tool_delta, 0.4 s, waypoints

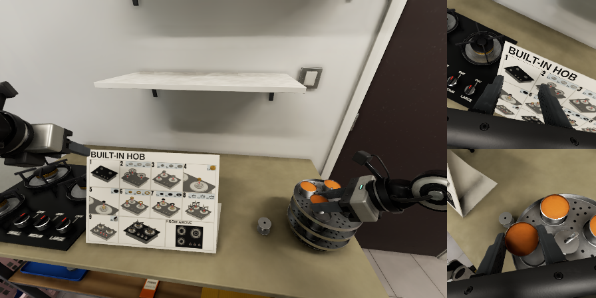R 261 354 305, -50 71 49, 70 0 71, 46. L -365 214 331, -10 71 70, 99 1 14, 53. Base. Camera 540, 0 53 85, 100 0 0

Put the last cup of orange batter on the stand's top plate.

R486511493500500500490 L500500500 B500500500
